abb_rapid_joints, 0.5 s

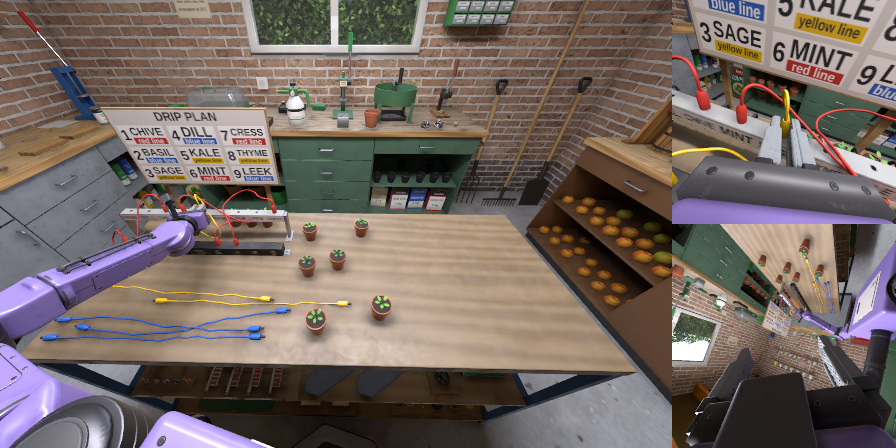R joints 152 84 94 89 98 131 -97, 307 -370 561, 37 78 -50, -89 14 -44, 94. L joints 88 90 74 95 -12 36 92, 592 630 137, 86 45 -26, 47 -88 0, 13. Torso joints 708. Base. Head 15 42. Camera 127 18 611, 72 20 -67, 26 -97 0
T_ROB_R: MoveAbsJ [152.5,83.5,93.7,89.0,98.0,130.6,-97.1], vmax, fine, tool0;
T_ROB_R: g_MoveTo 94.0;
T_ROB_L: MoveAbsJ [88.0,90.1,73.6,94.6,-11.9,36.2,91.7], vmax, fine, tool0;
T_ROB_L: g_MoveTo 13.3;
Set_torso [707.9];
Set_base [0.0,0.0,0.0];
Set_head [15.1,42.1];

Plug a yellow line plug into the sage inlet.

T_ROB_R: MoveAbsJ [152.5,83.4,93.7,88.7,97.9,130.8,-97.2], vmax, fine, tool0;
T_ROB_L: MoveAbsJ [88.6,90.8,73.5,95.8,-11.8,36.9,90.7], vmax, fine, tool0;
T_ROB_L: g_MoveTo 0.0;
